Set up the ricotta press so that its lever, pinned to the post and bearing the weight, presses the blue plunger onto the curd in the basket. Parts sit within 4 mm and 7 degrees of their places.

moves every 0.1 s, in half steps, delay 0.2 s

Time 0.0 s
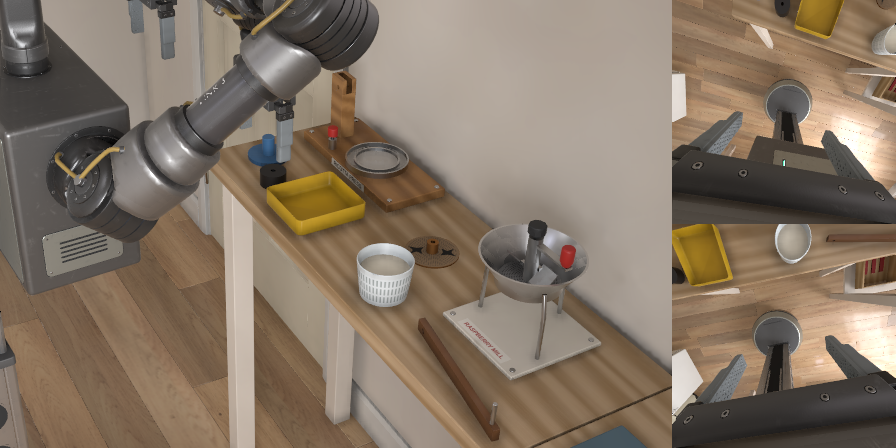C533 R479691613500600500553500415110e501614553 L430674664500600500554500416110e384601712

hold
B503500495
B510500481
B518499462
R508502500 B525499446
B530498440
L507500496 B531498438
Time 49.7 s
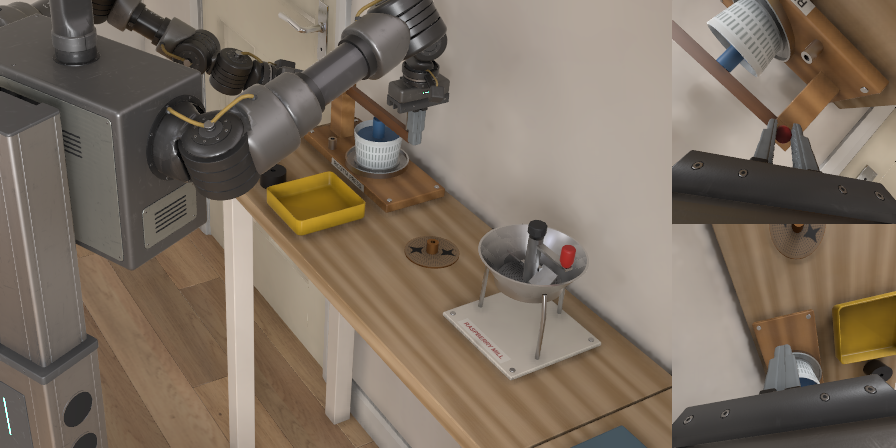C533 R547738703500600500413500451000e534652644 L506738755590533528458551575020e388685750

L509500504
L507500504
L507500506
L509500506
L509500504
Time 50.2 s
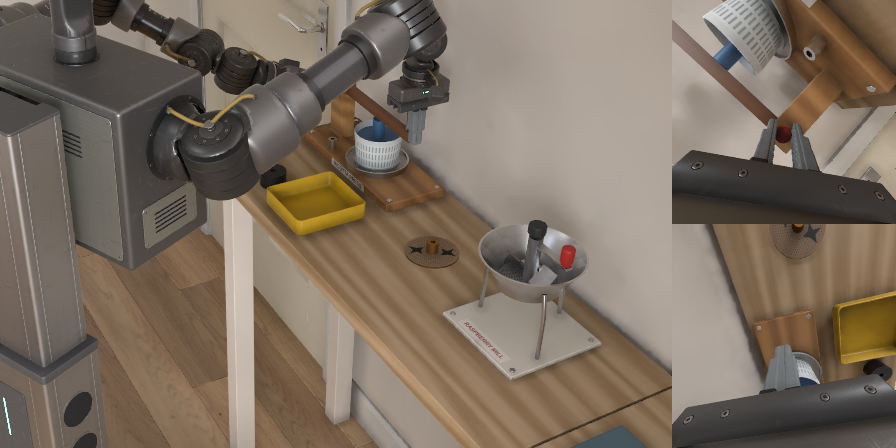C533 R547738703500600500413500451000e534652644 L508738756590533528458551575020e390685750

L509500504
hold
hold
R499494487 L500500500500500500522
R497488472500504500500
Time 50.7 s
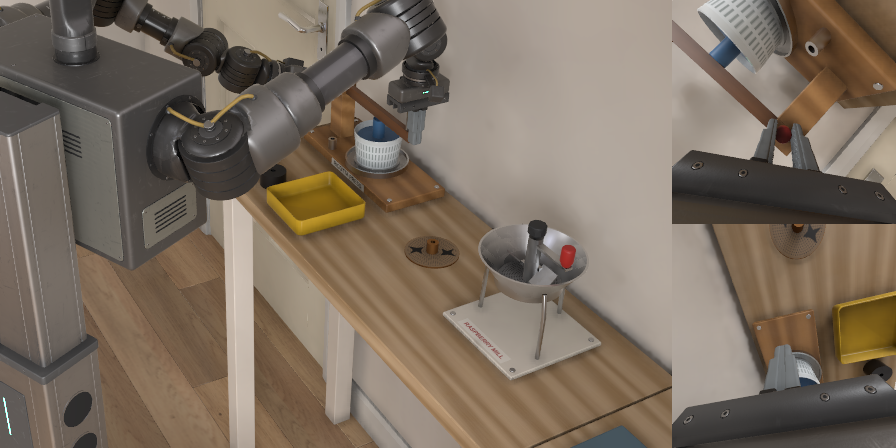C533 R547738703500600500413500451000e534652644 L510738757590533528458551575020e391685749

R476490465500524500500
R450498463498546500500
R438500468498558500500 L500498500
R438502474496564499540e505490487 L498498500
R441504481496568501540e499490496 L487494495
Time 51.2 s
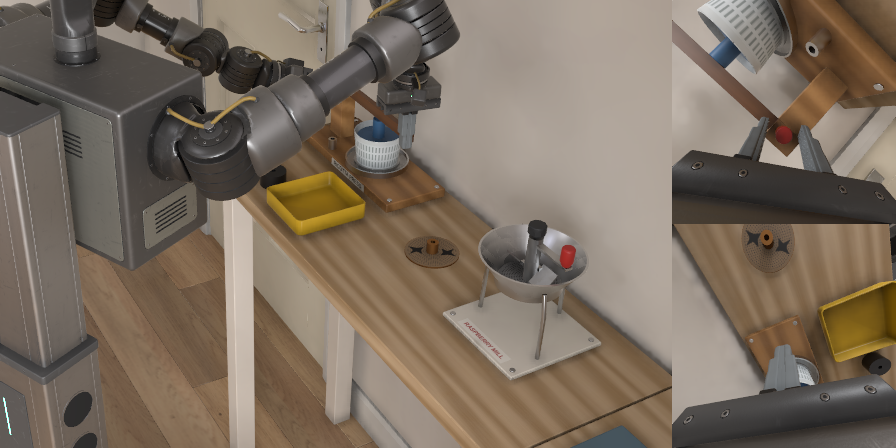C533 R540737695500600499404500471000e538650638 L510738757590533528458551575042e391686749

R442506486498568501540e496492501 L472488487
R443508490498568501540e495496505 L450478477
R446506493496568501540e493502511 L429466470
R447506497498568501540e497512512 L412454480500500502500
R448508502498568501540e493506513 L405446493
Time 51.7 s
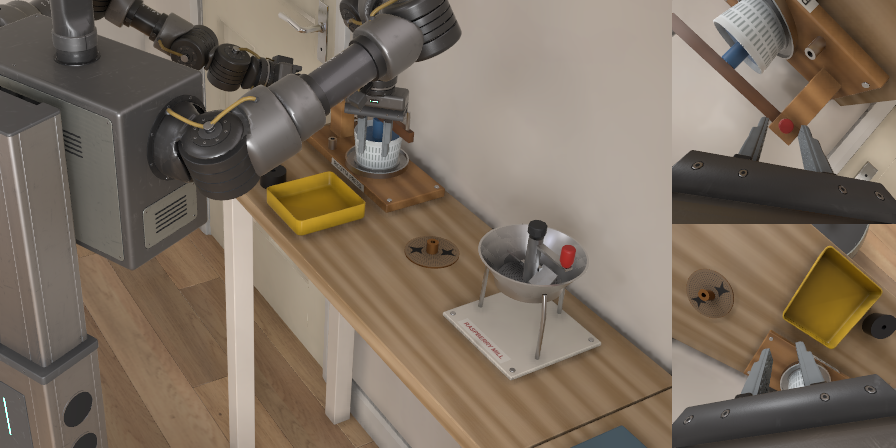C533 R525738691499600497405500531041e539648636 L503735753590533528458551575042e387683751

R450508504498568501500e487500517 L404440495499500504500
R451510506498566501500e492506517 L407442491
R451510508499566504500e496516516 L422450489499500504500
R452512511499568504500 L441462487
R455510516499568504500 L469480492
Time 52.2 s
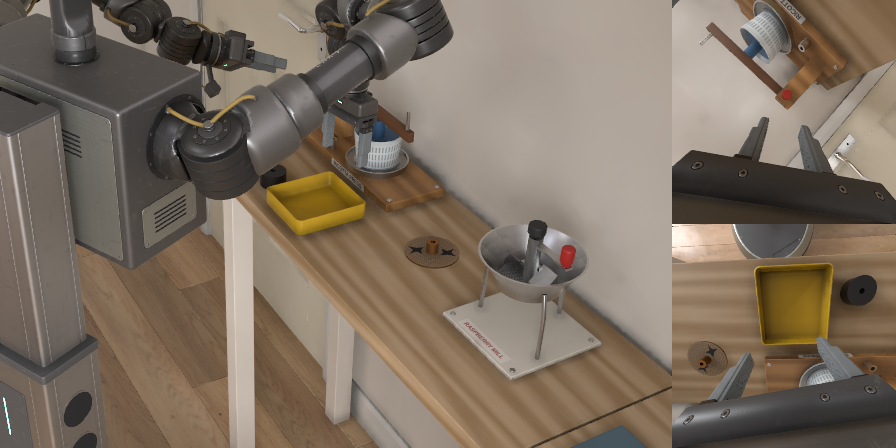C533 R512740692496600496440500580088e536650640 L478721750589535529457551575042e364671754

R454512519499566504500 L490494498
R453514521500566502500
R454514526500568502500
R453512530501568502500
R454514534501568504500
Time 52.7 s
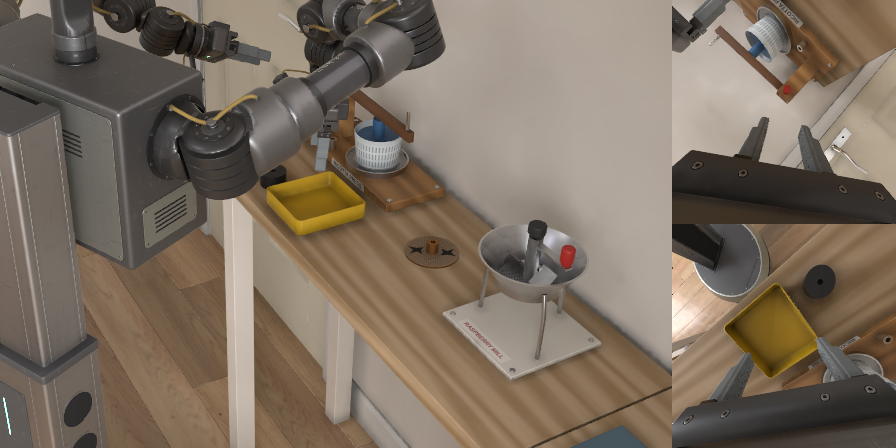C533 R499744696492600500497500600088e535656645 L473717748589536528456550574042e356666754

R455516538501566504500e475522533
R454520544501566502500e466510537
R456524545501558502500e462506538
R459528539501548502500e465512534
R475528525502528500500e478518523
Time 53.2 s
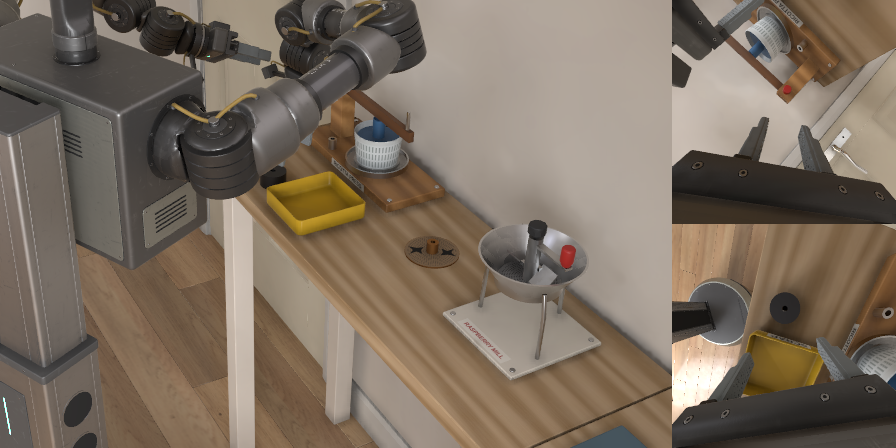C533 R487748706491599506555500584088e529662653 L473717748589536528456550574042e356666754

R489528510e491520512
R500520502e499520506
R500512500e502510500
hold
R500502500
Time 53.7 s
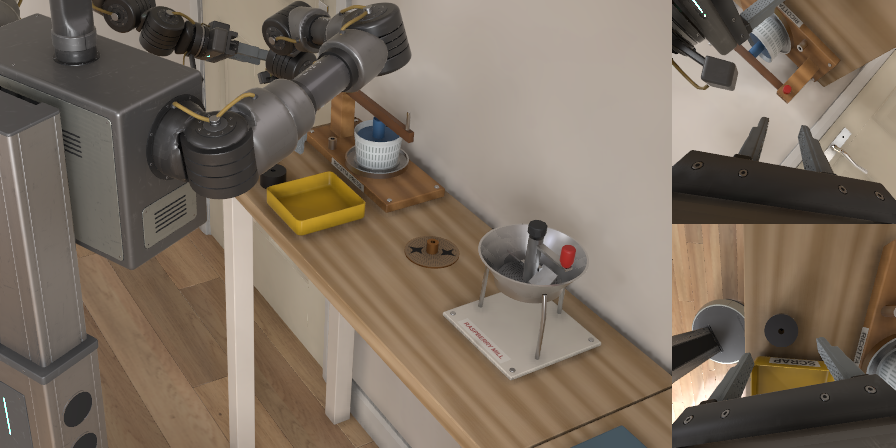C533 R482755711491599508568500573088e523666659 L473717748589536528456550574042e356666754

hold
hold
R492522506500500500488
R484544513
R480556516
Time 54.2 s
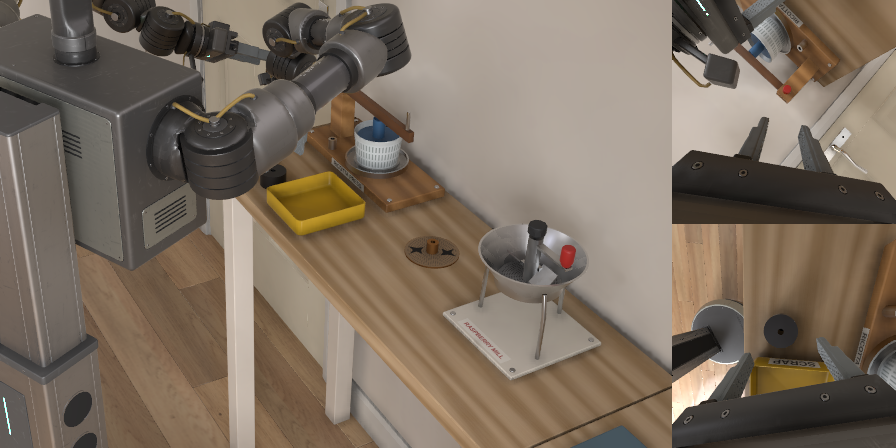C533 R482755711491599508568500573088e523667659 L473717748589536528456550574042e356666754

R484550517
R487538511
R494522507
R498510501500500500460 L500498498
R498502500500500500460
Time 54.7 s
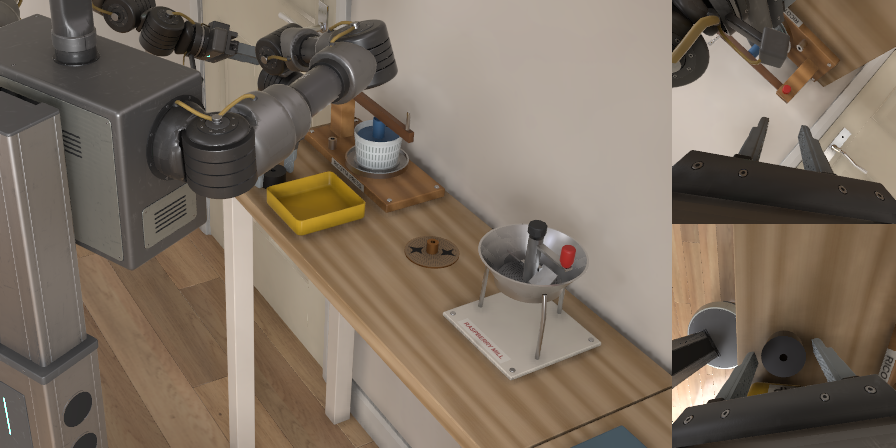C533 R478768715492599508568500573076e518675664 L472717749589536528456550574042e356666754

R500500500500500500460
R500500500500500500460
R500500500500500500490
R500500500500500500490
R500500500500500500490
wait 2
R500498500
R500486500
R502472499
R509446498502504500500
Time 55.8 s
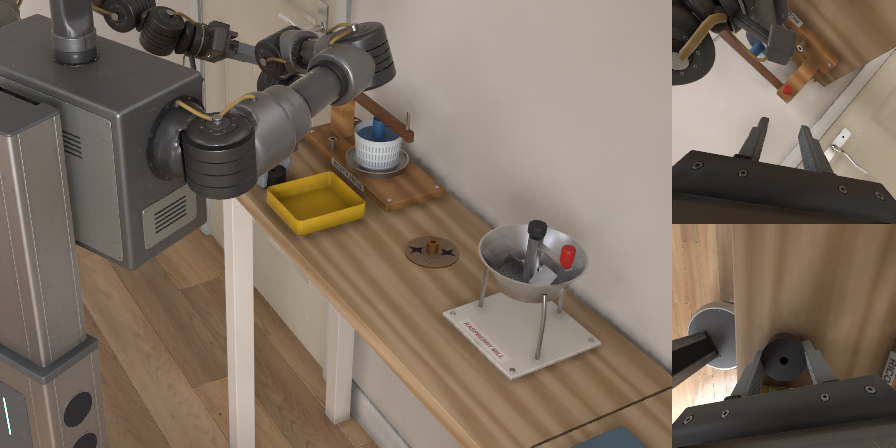C533 R478768715491599508568500573051e518677664 L473717748589536528456550574042e355666754

R520424493502510500500
R548420487500524500500e533446467
R573430481500536500500e541454459
R585438480500546500500e545458451
R587438480500554502500e537446451
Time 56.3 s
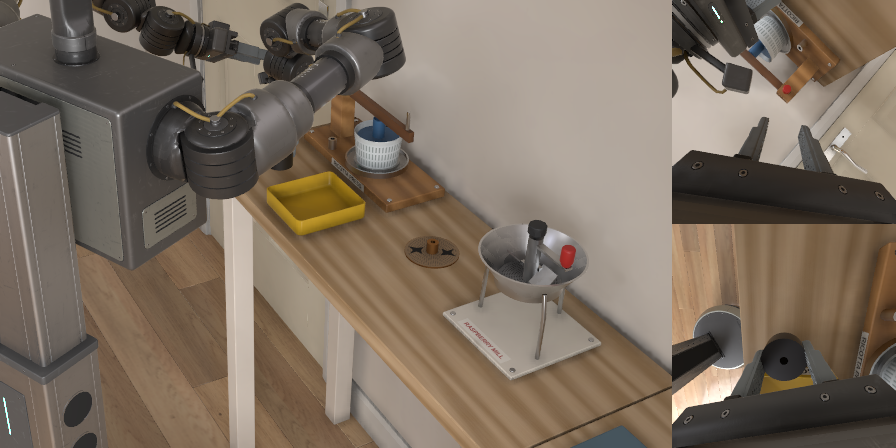C533 R483755714492599509574500567051e522668660 L472717749589536528456550574042e355666754

R586438484500558500500e530448454
R586436486500560500500e523446456
R585438488500560500500e516450461
R589436491500560500500e511454464
R589438491500558500500e503452470
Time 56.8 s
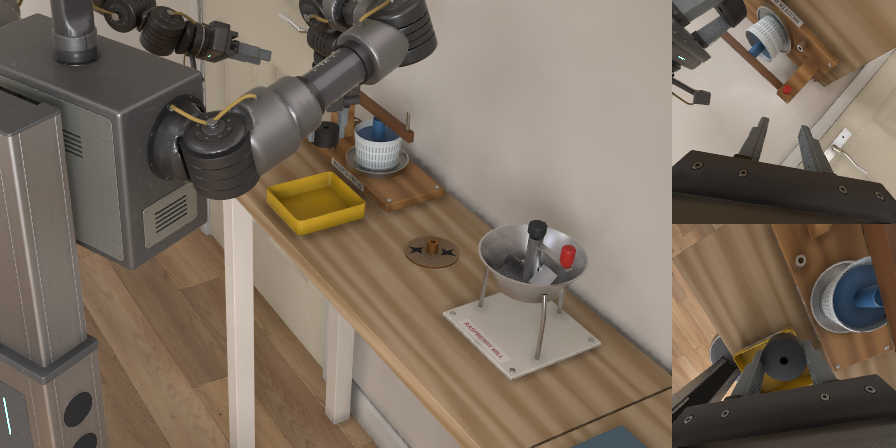C533 R506739709497599511597500524051e532655647 L473717748589536528456550574042e356666754

R590438494500558500500e498454475
R588438495500552498500e492458484
R587440499500546498500e485462492
R576450500500536498500e485474501
R562468501500524500500e490490506
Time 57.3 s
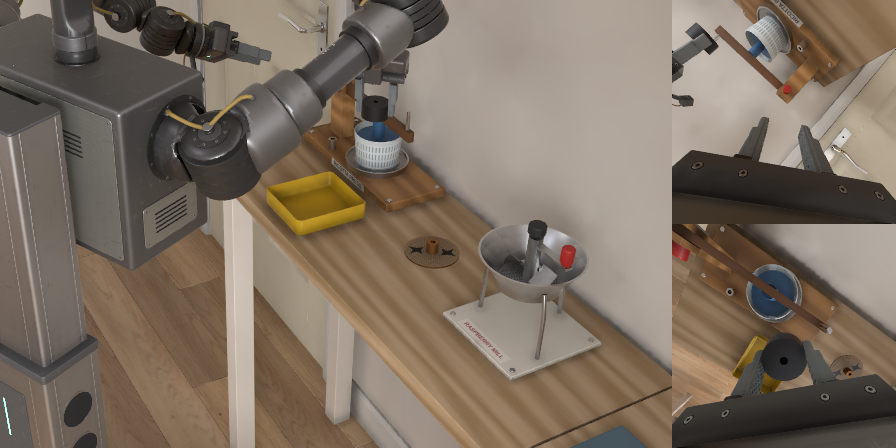C533 R530723708503599511596501471051e533643640 L473717748589536528456550574042e356666754

R539492501e496502507
R518510500e503510505
R504516499500500498500e503508503
R500510500
R496504499
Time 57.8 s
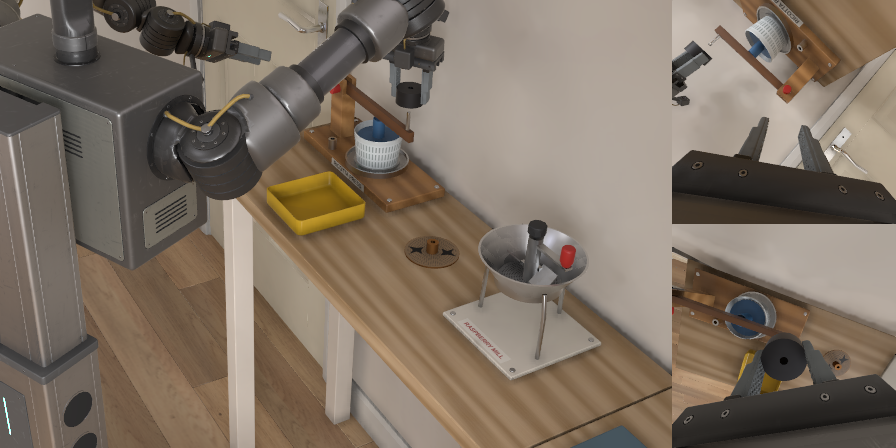C533 R544718709505599510589501454051e532641640 L473717748589536528456550574042e356666754

R497502497
hold
R500498500
hold
hold
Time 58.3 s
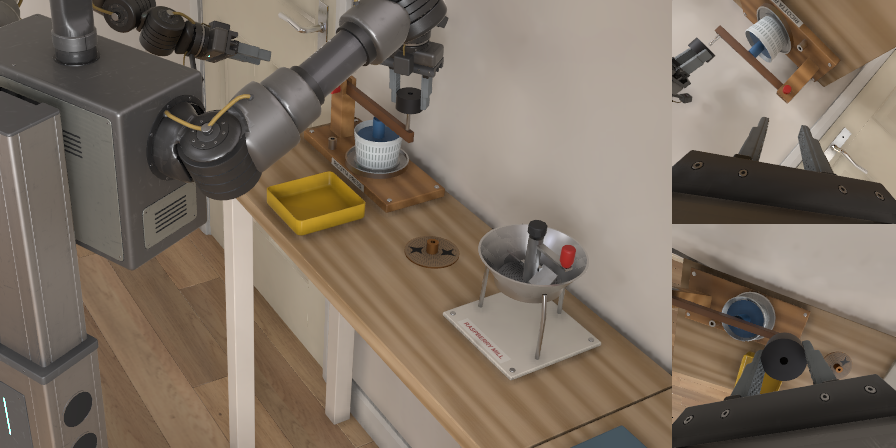C533 R544720709505599511588500453051e532642640 L473717748589536528456550574042e356666754

hold
R498500500
R498504500498500500500
R498508500
R498508500
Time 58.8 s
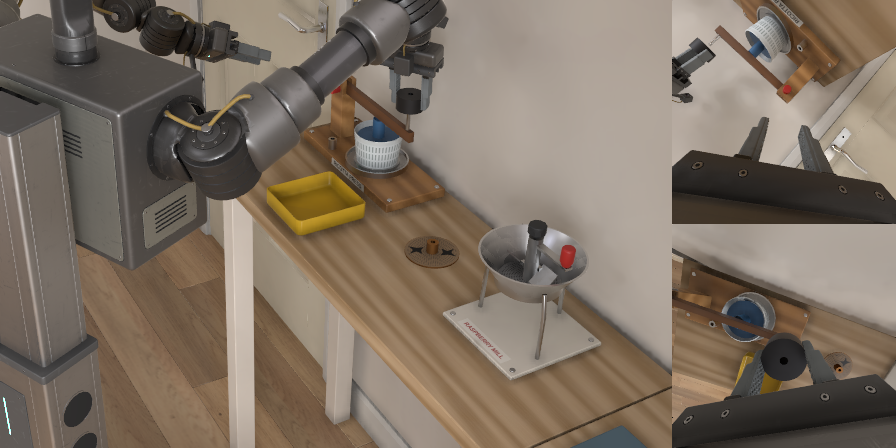C533 R544721709505599511588500453051e532642640 L473717748589536528456550574042e356666754

R499508498
R499506498
R499508498
R498508500
R498508500
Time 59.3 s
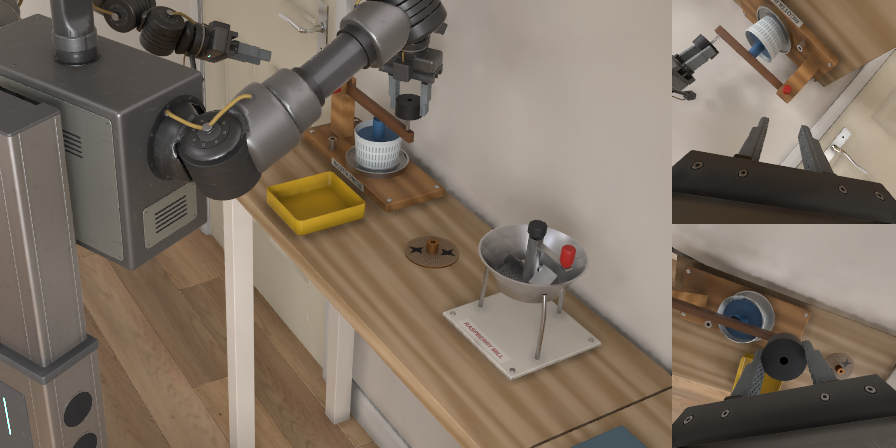C533 R544724709506599510588500453051e533644641 L473717748589536528456550574042e356666754

R500506500
R500508500
R499508498
R499508498
R498506500
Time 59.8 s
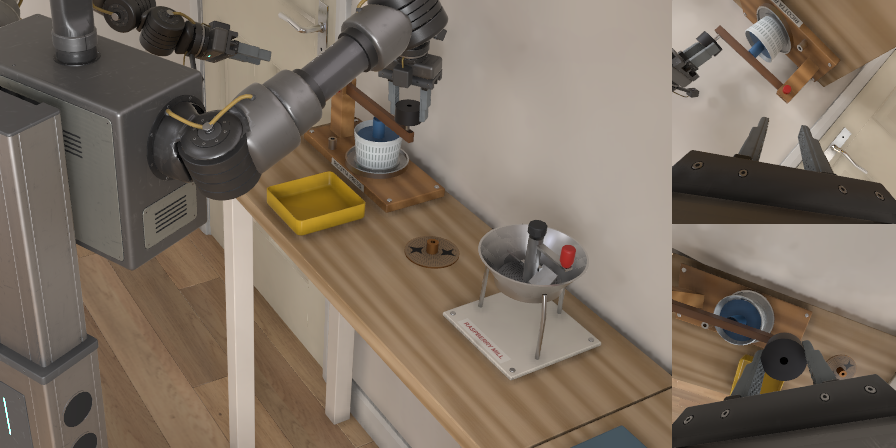C533 R544727709506599510588500453051e533646641 L473717748589536528456550574042e356666754

R498506500
R498506500
R500508498
R500508498
R499508498
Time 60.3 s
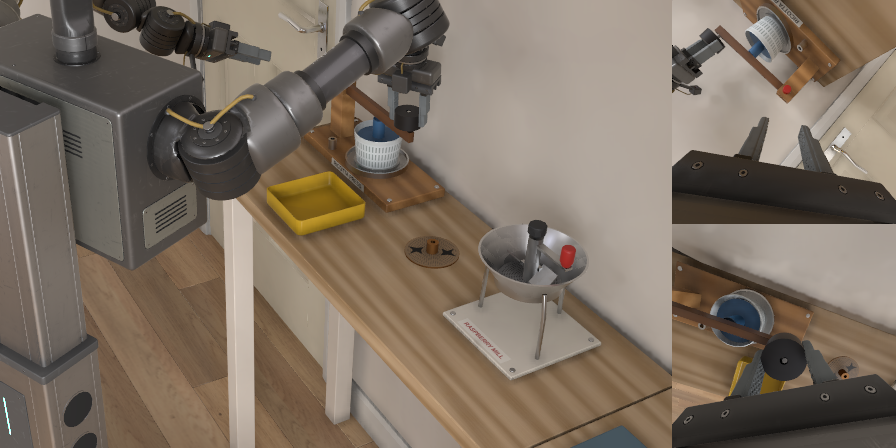C533 R544730709506599510589500453051e534648641 L473717749589536528456550574042e356666754

R499508498
hold
hold
R498496500
hold
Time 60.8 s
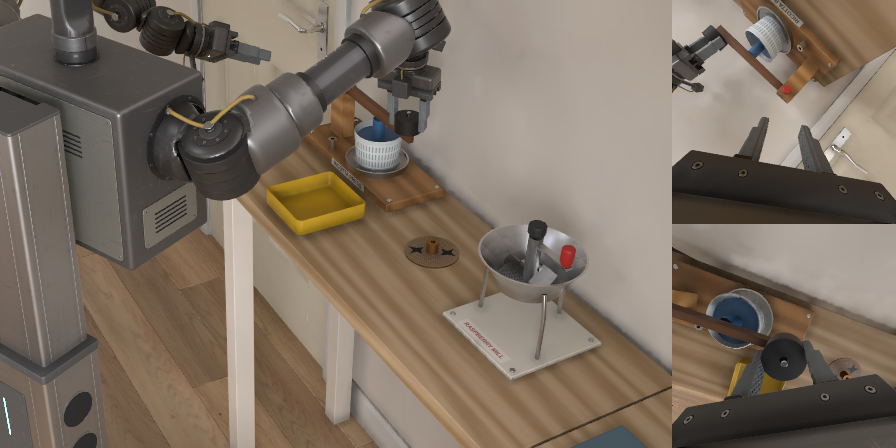C533 R544732709505599510588500453051e535649641 L473717748589536528456550574042e356666754

hold
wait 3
R500500500500500500526
hold
hold
hold
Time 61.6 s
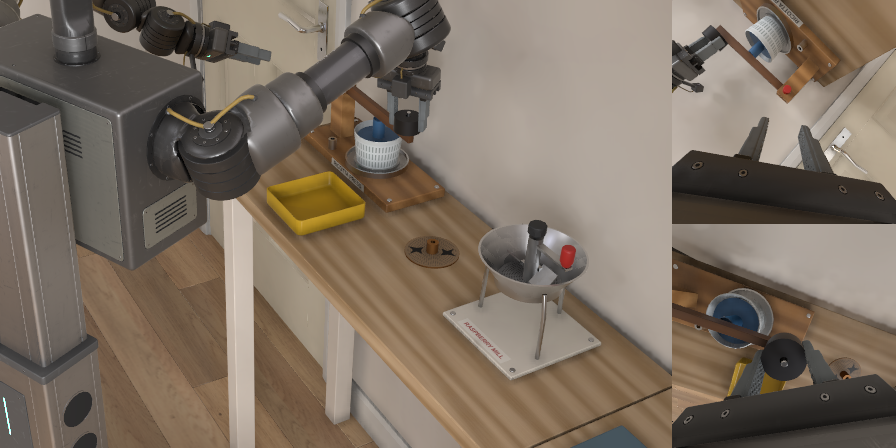C533 R544732709506599510588500453055e535649641 L473717748589536528456550574042e356666754

hold
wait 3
R500494500
R500482500
R500462498
R499438496
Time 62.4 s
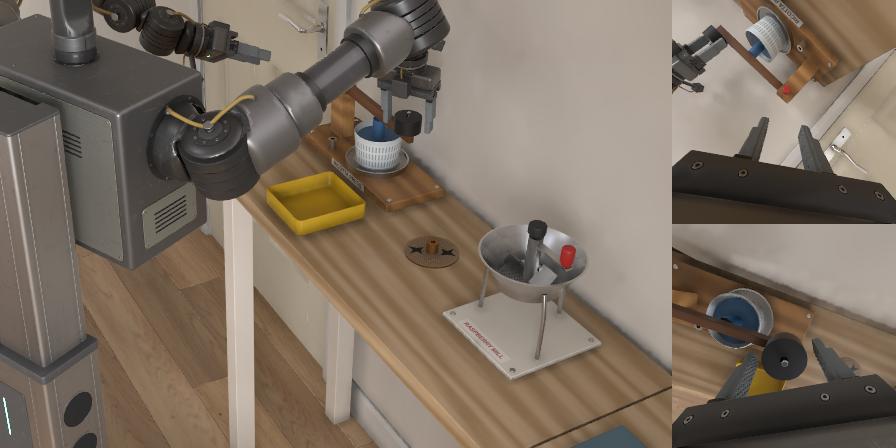C533 R544732709506599510588500453077e535649642 L473717748589536528456550574042e356666754

R501428480
R504436450502500499500
R509448422e529452415
R513462406502500499500e528452402
R512468402502500499500e529464398
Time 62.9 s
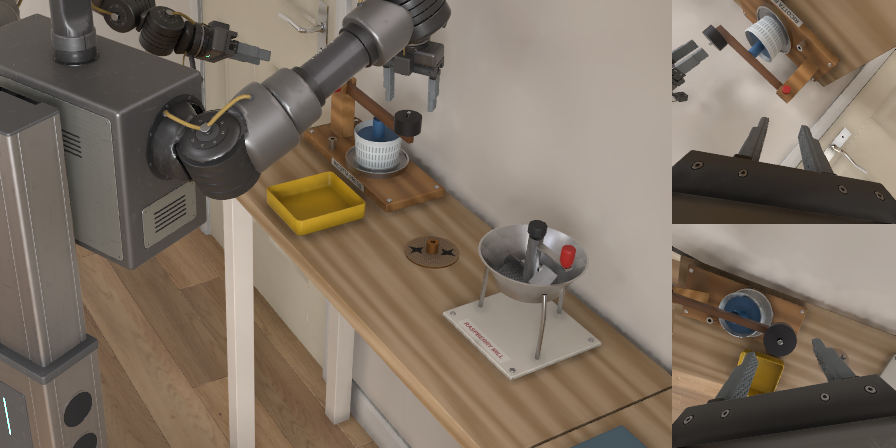C533 R544717704506599511588499453077e535641635 L472717749589536528456550574042e355666754

R510470402502500499500e532478395
R509470405502500499500e528486396
R512472404502500500500e522492396
R512474412502500500500e513490406
R509478430e502484426
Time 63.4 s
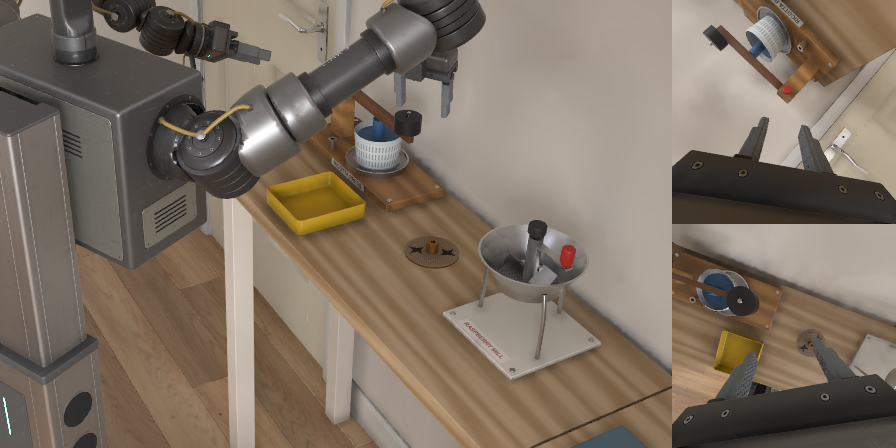C533 R548708679508599514588499453077e544633608 L473717748589536528456550574042e355666754

R505486456500500500500e495484453
R500494482
hold
hold
hold
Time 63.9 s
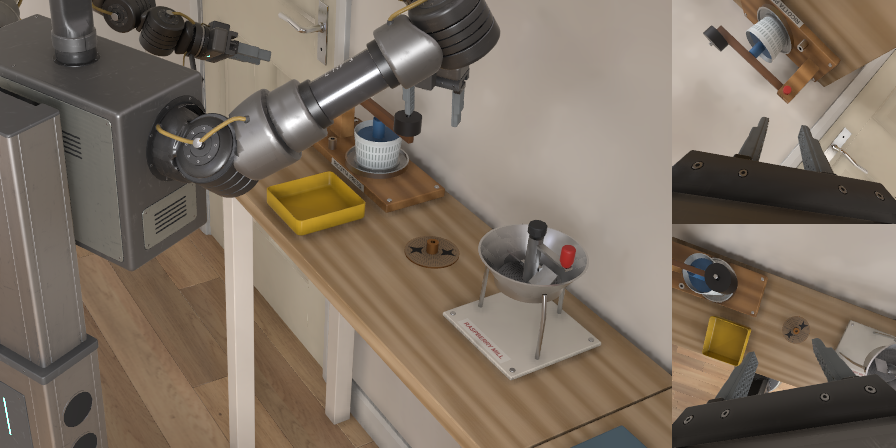C533 R550704663508598516589500453077e545630591 L473717748589536528456550575042e355666754

hold
hold
hold
R500500500
hold
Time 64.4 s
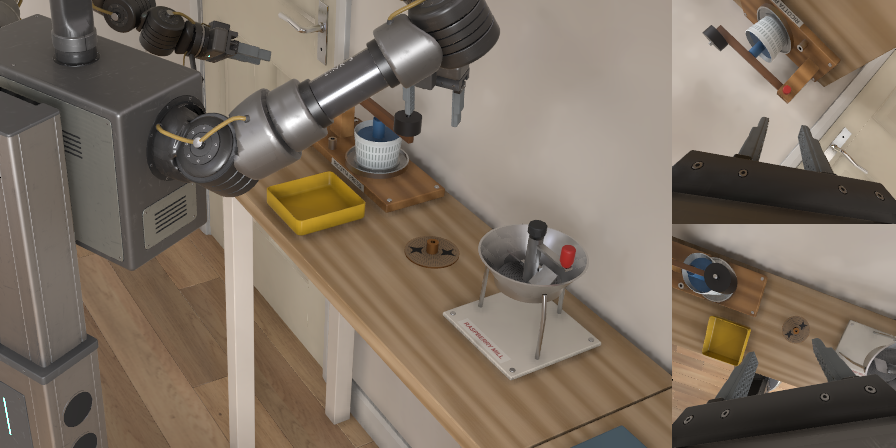C533 R550704663508599515588500453077e545630592 L473717748589536528456550574042e355666754

hold
hold
hold
hold
hold
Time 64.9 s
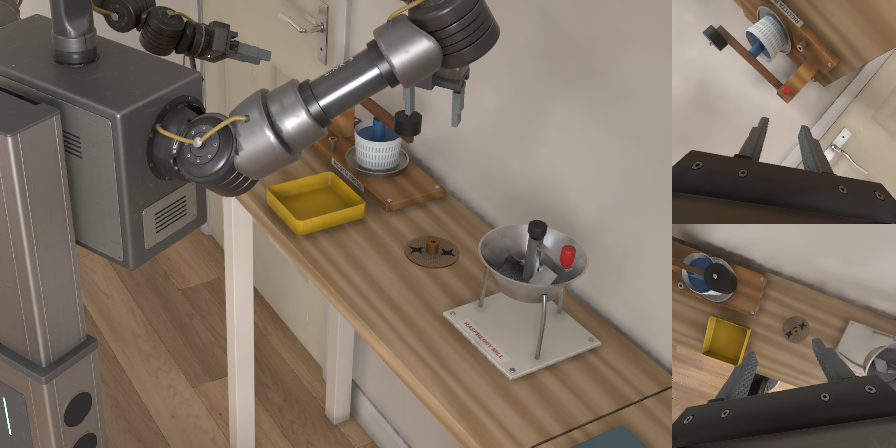C533 R550704663508599515588500453077e545630592 L473717748589536528456550574042e356666754

hold
hold
hold
hold
hold
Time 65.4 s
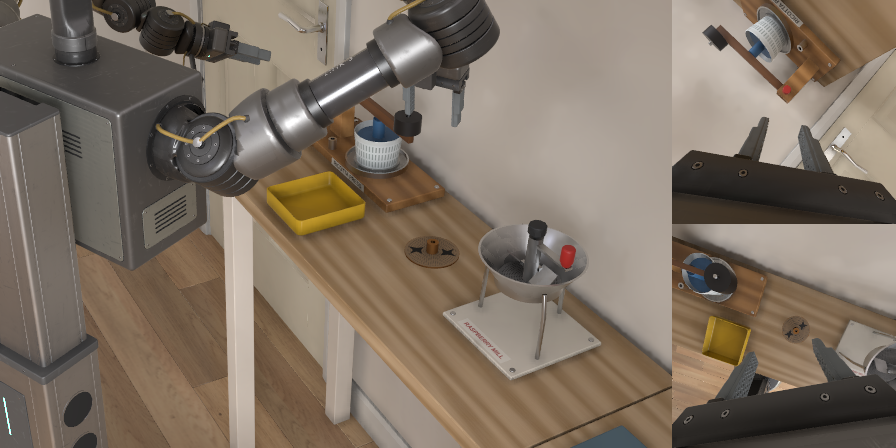C533 R550704664508599515588500453077e545630592 L473717748589536528456550574042e356666754

done
